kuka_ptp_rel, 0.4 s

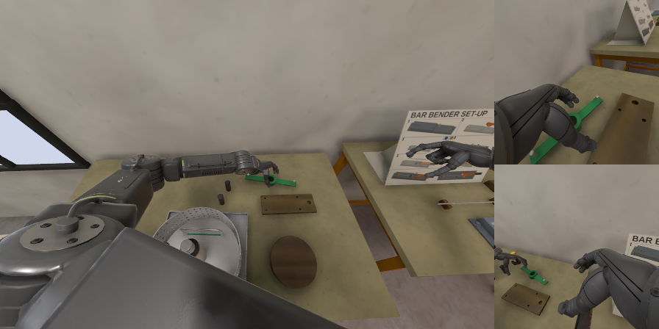R joints 72 61 -68 66 127 -68 -14, 575 -329 356, -25 59 -77, 92 38 0, 63, tips 13 2 104, 20 77 106, 5 77 105, -8 34 56, -18 33 50. L joints 48 40 -76 94 41 -37 64, 533 67 128, -8 -45 -89, -99 14 2, 68, tips 13 1 105, 20 -80 105, 5 -79 105, -8 -34 56, -18 -33 50. Torso joints 860. Base. Head 21 52. Camera 125 26 724, 58 22 -78, 36 -93 0

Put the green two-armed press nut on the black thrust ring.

R: PTP_REL {A1 -0.01, A2 0.05, A3 0.00, A4 0.08, A5 0.00, A6 0.03, A7 0.03}
R: GRIP(62.5)
L: PTP_REL {A1 -2.78, A2 -7.94, A3 3.04, A4 -16.33, A5 -6.31, A6 3.98, A7 3.68}
L: GRIP(68.1)
